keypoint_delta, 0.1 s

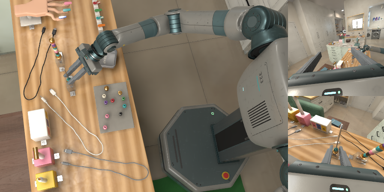R -218 1222 475, -64 67 -36, -49 0 87, 27. L -23 832 -59, -70 7 71, 72 0 70, 128. Base. Camera 2115, 8 95 31, 100 -9 0

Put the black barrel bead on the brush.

R509497504499500500499500500 L500500500500500500500500500 B500500500
